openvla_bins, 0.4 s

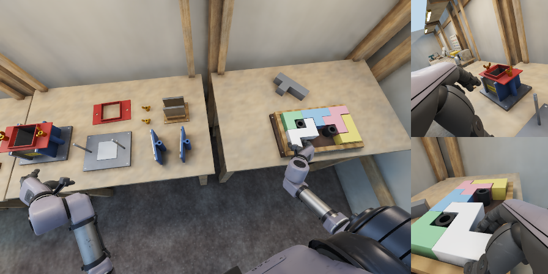R 447 30 865, -7 -39 92, 99 -12 2, 43, tips 15 15 124, 23 73 126, 5 73 125, -12 42 56, -28 40 51. L -547 150 633, -21 -5 98, 92 32 21, 96, tips 15 12 123, 26 -105 124, 5 -106 125, -16 -106 122, -40 -102 103. Base. Camera 877, 0 -36 -93

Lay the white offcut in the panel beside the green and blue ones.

128 128 129 128 128 128 120 127 117 129 129 134 129 128 133 129 128 127 128 128 128 128 128 128 128 128 128 128 255 128 128 128 128 128 128 128 128 128 128 128 128 128 128 128 128 128 128
